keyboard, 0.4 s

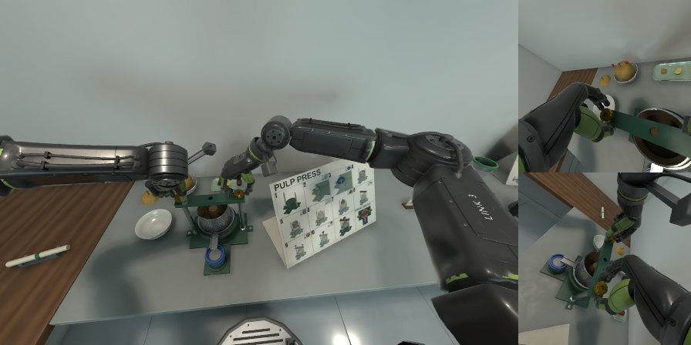R -62 399 344, 0 100 0, -100 0 3, 36, tips 15 21 124, 23 72 125, 6 72 125, -10 41 66, -22 39 60. L -237 404 328, 0 100 0, 75 0 -66, 36, tips 15 -22 124, 24 -72 125, 6 -72 125, -10 -40 66, -22 -39 60. Base. Camera 625, 0 68 73, 100 0 0

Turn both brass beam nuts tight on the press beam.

R> d1 w1 q35 x2 thumb 0 3 0 index 0 -2 0 middle 0 -2 0 L> s1 q43 x2 thumb 0 -2 0 index 0 3 0 middle 0 2 0
